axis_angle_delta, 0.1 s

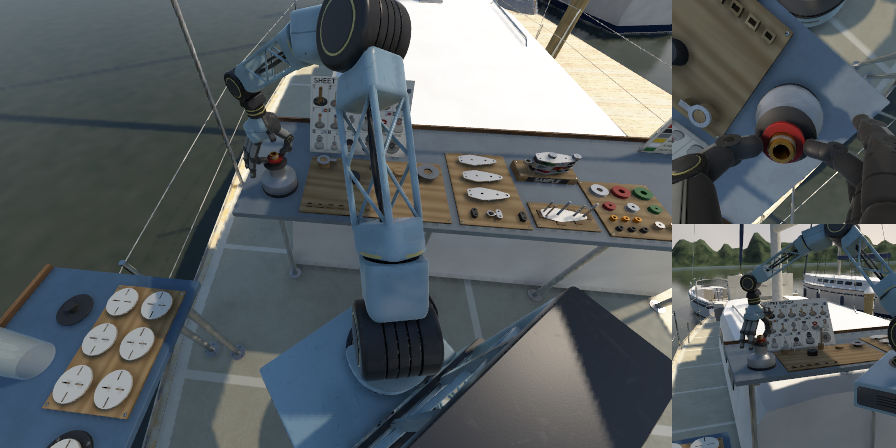R 786 -98 132, -4 -11 -99, 8 99 -12, 47, tips 0 -37 159, 30 96 176, 0 33 160, -30 96 176. Base. Camera 2 161 770, 50 -34 -79, -56 -83 0

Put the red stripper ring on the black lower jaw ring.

position: 0.0 0.0 -0.8; rotation: 0.31 -0.94 -0.14 0.1; gripper: 3.2; thumb: 0.0 0.6 -0.3; index: 0.0 0.0 0.0; middle: 0.0 -0.8 -0.3; ring: 0.0 0.0 0.0
base: 0.0 0.0 0.0
